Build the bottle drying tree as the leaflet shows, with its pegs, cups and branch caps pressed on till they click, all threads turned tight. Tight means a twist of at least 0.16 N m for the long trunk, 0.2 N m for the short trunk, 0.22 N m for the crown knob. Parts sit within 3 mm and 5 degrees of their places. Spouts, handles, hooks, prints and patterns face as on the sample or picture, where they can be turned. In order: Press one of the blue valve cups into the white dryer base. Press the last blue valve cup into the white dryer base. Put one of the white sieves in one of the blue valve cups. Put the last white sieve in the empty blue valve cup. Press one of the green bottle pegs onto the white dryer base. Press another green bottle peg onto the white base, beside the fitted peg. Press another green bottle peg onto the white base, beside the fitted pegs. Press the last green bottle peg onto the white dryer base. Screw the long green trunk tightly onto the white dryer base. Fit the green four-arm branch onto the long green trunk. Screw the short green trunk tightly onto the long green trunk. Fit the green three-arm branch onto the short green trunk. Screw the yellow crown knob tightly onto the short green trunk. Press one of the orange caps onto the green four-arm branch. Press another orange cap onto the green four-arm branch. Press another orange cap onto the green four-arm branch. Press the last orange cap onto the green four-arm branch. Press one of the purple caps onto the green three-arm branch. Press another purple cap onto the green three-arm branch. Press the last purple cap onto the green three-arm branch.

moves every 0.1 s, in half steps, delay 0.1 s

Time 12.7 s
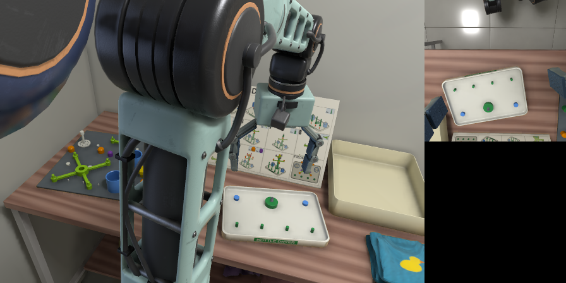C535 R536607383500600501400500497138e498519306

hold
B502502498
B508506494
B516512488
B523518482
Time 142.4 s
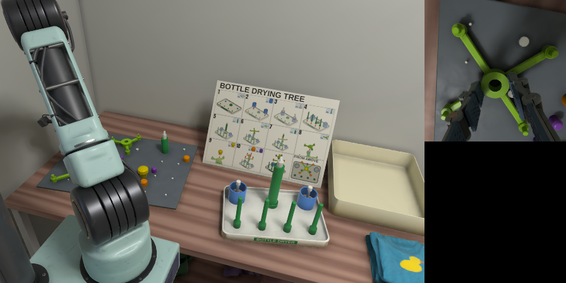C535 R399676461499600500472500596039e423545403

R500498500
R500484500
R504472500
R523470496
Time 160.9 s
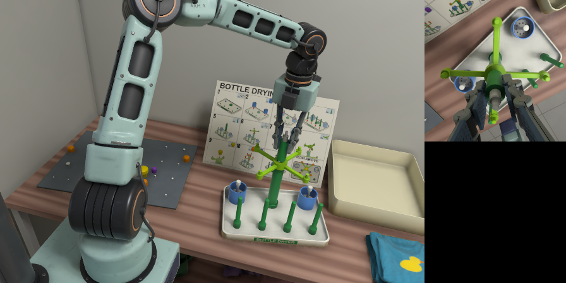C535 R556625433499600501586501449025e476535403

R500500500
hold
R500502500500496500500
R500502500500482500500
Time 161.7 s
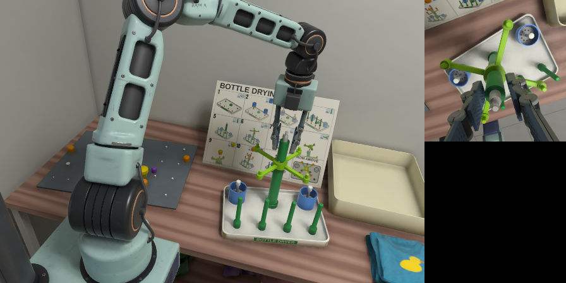C535 R556625433500600501599500485035e477533400

R499500498498394501500
R500500500498396501500
R501500502500394500500
R502500499500394500500
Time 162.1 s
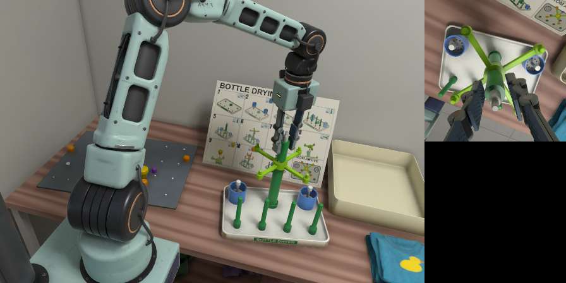C535 R556625433500600500579500561035e480531394

R499500498498394501500
R500502500498394501500
R500500500501394502500
R500500500501394502500
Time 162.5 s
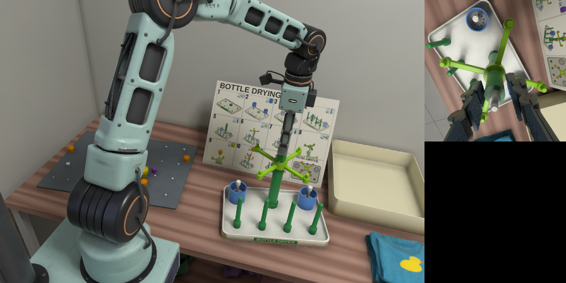C535 R556625433500600500510500600035e484529390

R500502500500396500500
R500502500500394500500
R500500500498394501500
R500500500498392501500
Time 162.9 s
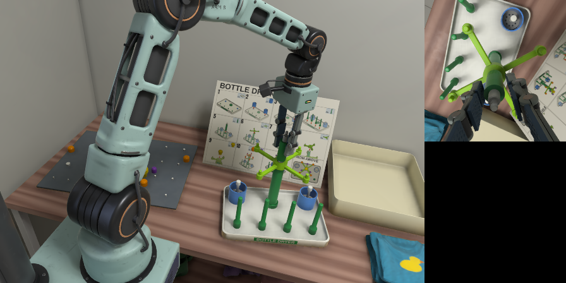C535 R556625433500600501435499576035e486528386

R500500500500394500500
R500500500500396500500e504498491
R500500500500394500500
R498502501500392500500
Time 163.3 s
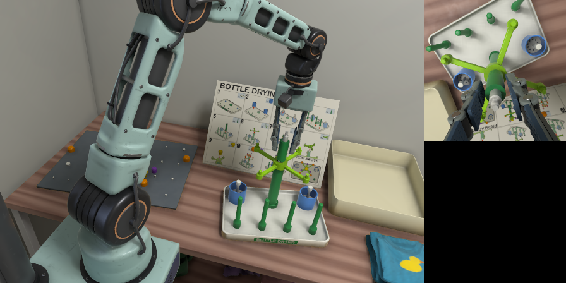C535 R556625433500600501400500505035e488528384

R500500500500392500500
R500500500500396500500
R500500500498396501500
R500500500498394501500
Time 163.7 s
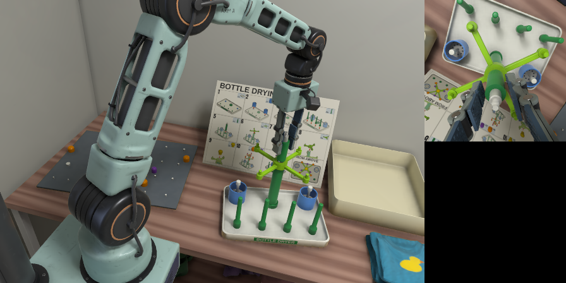C535 R556625433500600501428501431035e490528381

R500500500500400500500
R500500500500440500500
R500500500500480500500
hold
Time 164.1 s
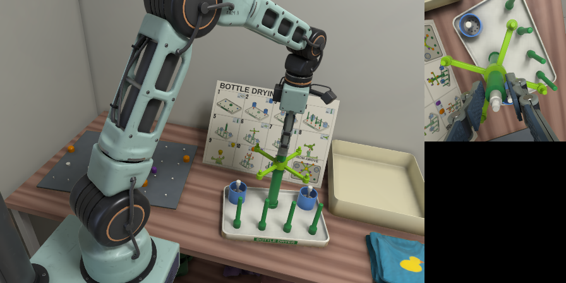C535 R556625433500600500477500403035e491528380

hold
R500500500500500500466
hold
hold
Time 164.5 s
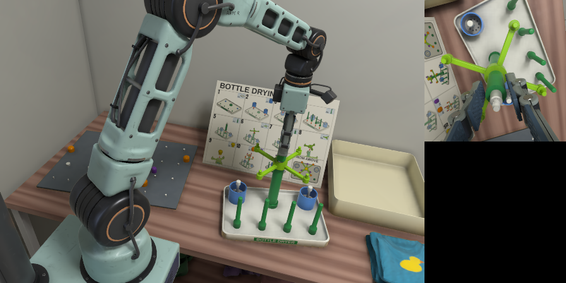C535 R556625433500600500477500403028e492528380

hold
hold
hold
R501498502502508499500
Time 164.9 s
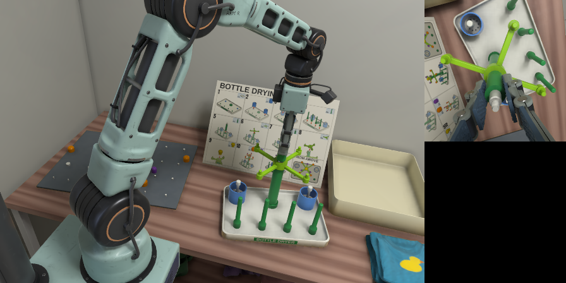C535 R556625433500600500477500403024e492528380

R501500502502546499500
R501500502502588499500
R501500502502606499500
R501498502502608499500
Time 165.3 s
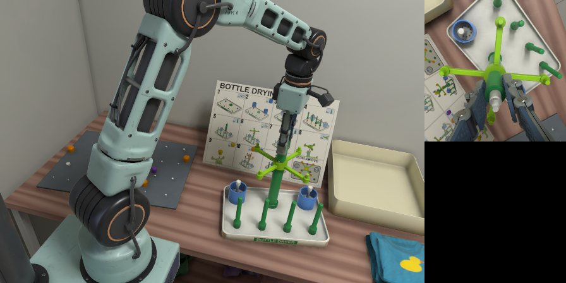C535 R556625433500600500437500422024e490528382

R501498502502610499500
R501498502502612499500
R501498502501610497500
R501498502501608497500
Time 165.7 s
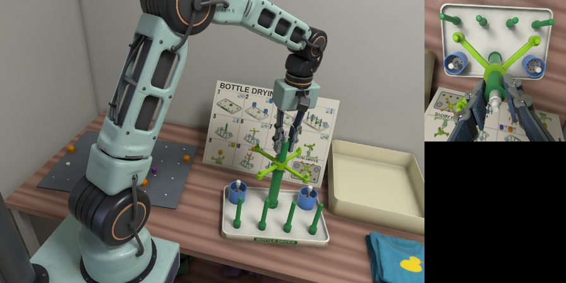C535 R556625433499600500400500494024e488528384

R501498502501610497500
R501498502501610497500e482502517
R500498500501610497500
R501498502501612497500
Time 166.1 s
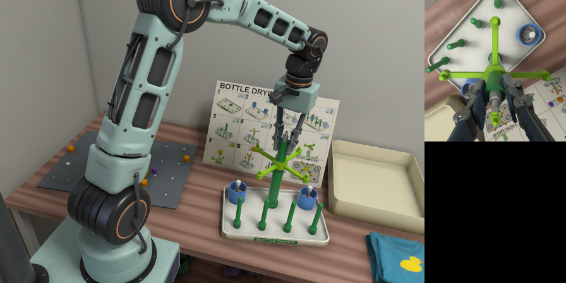C535 R556625433499600501429499570024e486529388

R501498502499610498500
R501496502499608498500
R500496500499610498500
R501496502499610498500
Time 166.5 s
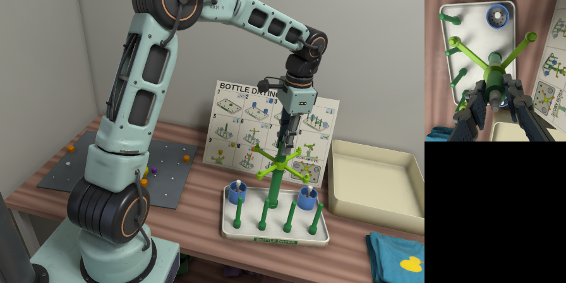C535 R556625433499600501504499600024e483530391

R501496502499610498500
R501496502499608498500
R501496502499608498500
R501496502499610498500
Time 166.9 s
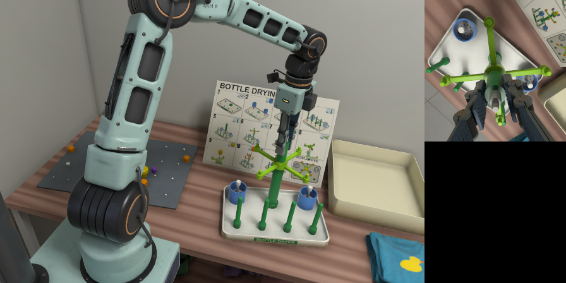C535 R556626433500600501577500564024e480531395

R501494502499610498500
R501494502501610497500
R501494502502610499500e479516531
R501494502502602499500
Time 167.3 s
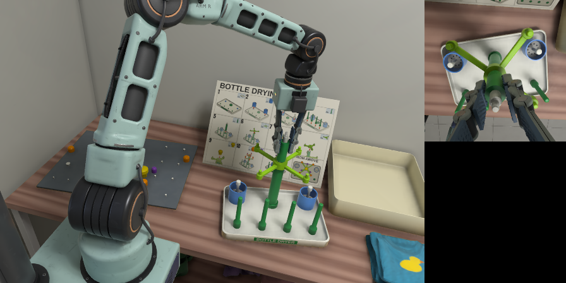C535 R556626433500600501599500486024e477534401

R501494502501562497500
R501492502501522497500
hold
hold
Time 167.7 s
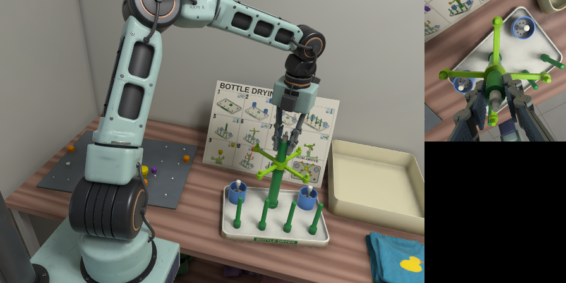C535 R556626433500600500586501449024e475536404

R501492502502500499510
hold
R500494500
hold
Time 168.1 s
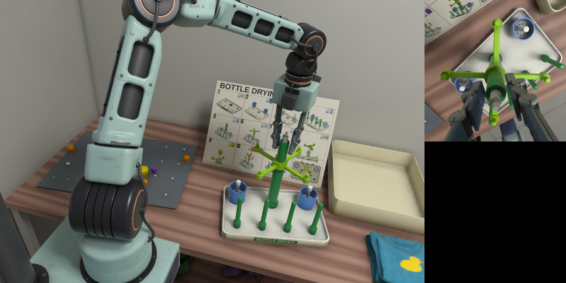C535 R556625433500600501586501449035e475535403

R499502498497496499500
R500502500498482501500
R500502500500464500500
R502500499500434500500
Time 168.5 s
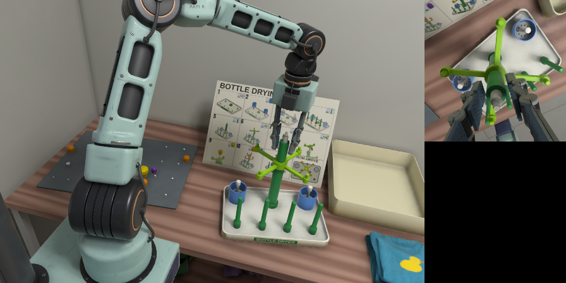C535 R556625433500600501592500462035e476535403

R500500500500408500500
R500500500498396501500
R499500498498394501500
R500500500500394500500
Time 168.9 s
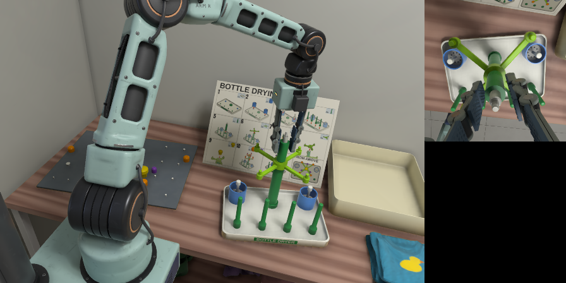C535 R556625433500600500594500534035e479532397

R500500500500394500500
R500500500498394501500
R500500500498394501500
R500502500501394502500
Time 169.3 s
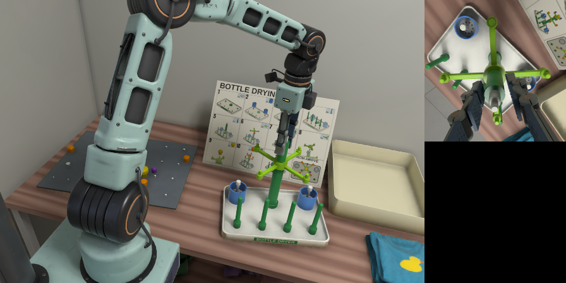C535 R556625433500600500540500592035e482530392

R500500500501394502500
R502500499500394500500
R500500500500394500500
R500500500498392501500
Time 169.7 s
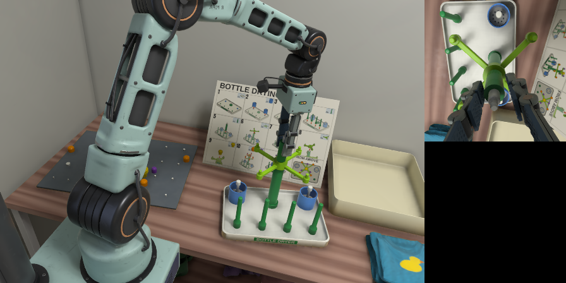C535 R556625433500600501460499592035e485529388

R500500500498396501500
R500502500500394500500
R499500498500394500500
R500500500500394500500e506498494
